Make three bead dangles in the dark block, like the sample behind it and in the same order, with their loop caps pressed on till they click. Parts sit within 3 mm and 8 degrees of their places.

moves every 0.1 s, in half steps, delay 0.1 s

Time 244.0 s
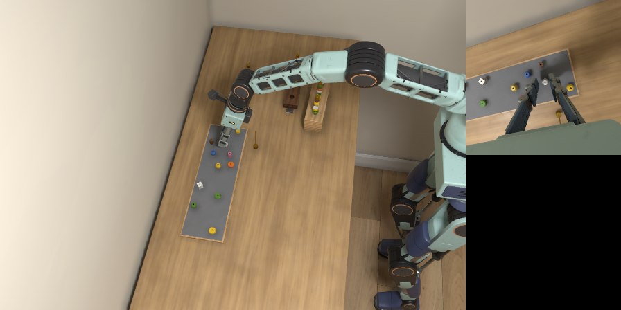C556 R482856509474597505521500598027e572746481

R500520500
hold
hold
hold
hold
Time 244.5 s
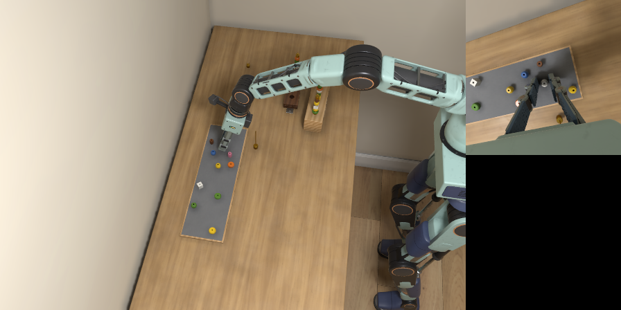C556 R482861509474596505521500598027e571748481

R500500500500500500488
hold
hold
hold
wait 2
R503480505
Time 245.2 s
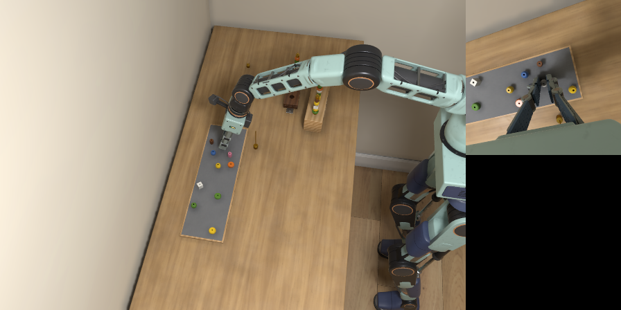C556 R482861509474596505521500598017e571748481

R511458512500502500500
R528448530500506500500
R546452546500512500500
R558460562500514500500
R566468570500516498500
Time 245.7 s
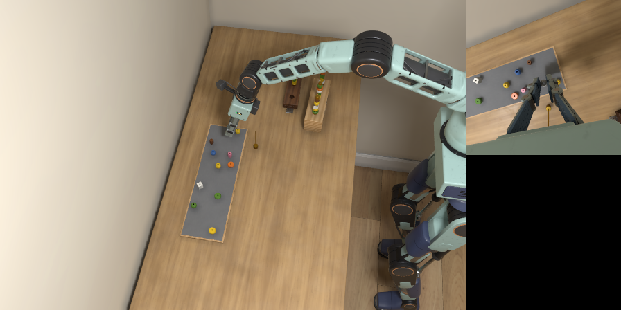C556 R489850517474596507527500596017e576739482

R569474574500518498500e529458516
R569474572500518498500
R569474572500518498500
R571474573500518500500
R571474573502518500500
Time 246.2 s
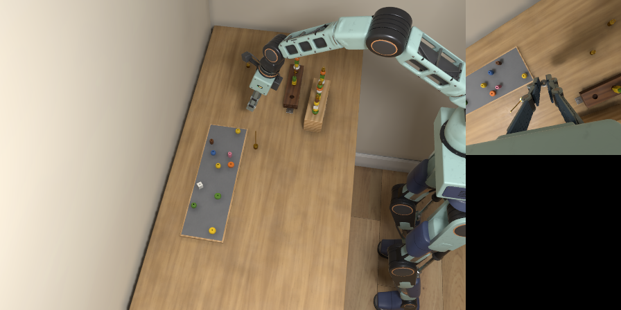C556 R508843536476596511542501591017e584726488

R569472572501516498500
R569474574500516498500
R572474575500518498500
R569474574500518500500
R566478570500518500500
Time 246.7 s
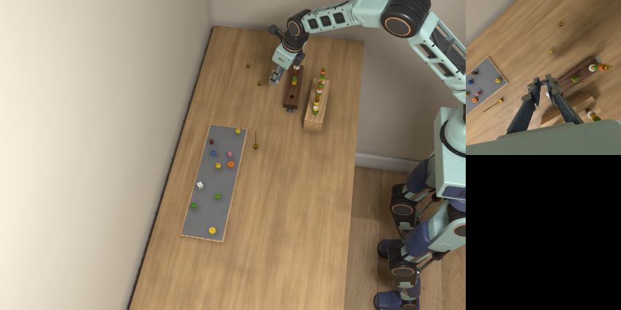C556 R528835556478596515556500583017e593718495

R561484565500516498500
R553492555500512498500
R539496540502510500500
R527500526
R511500512500502500500
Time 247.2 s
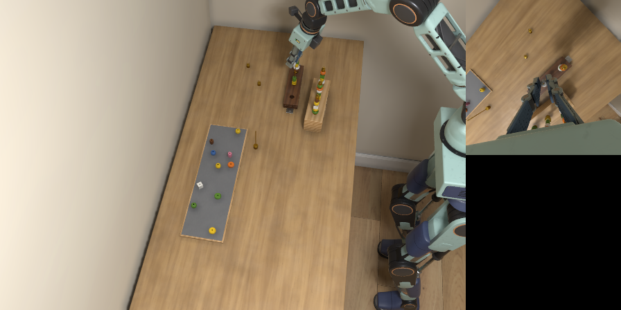C556 R541832571480596517566500575017e599714501

R503502503
hold
hold
hold
hold
R501504498
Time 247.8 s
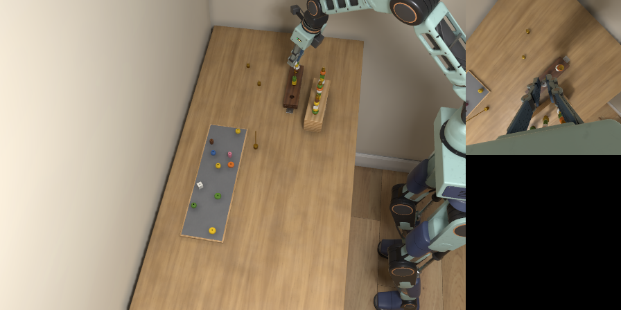C556 R542832572480596517566500575017e600714502

R505508497
R505508497
R503508497
R500508498
R500508500
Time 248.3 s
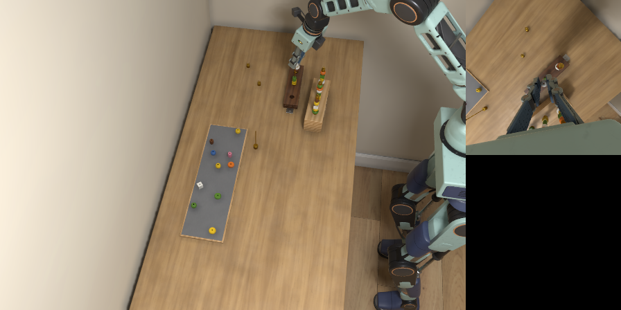C556 R543834571480596517566500575017e600714502

R500508500
R500508500
R500510500
R500508500
R500506498
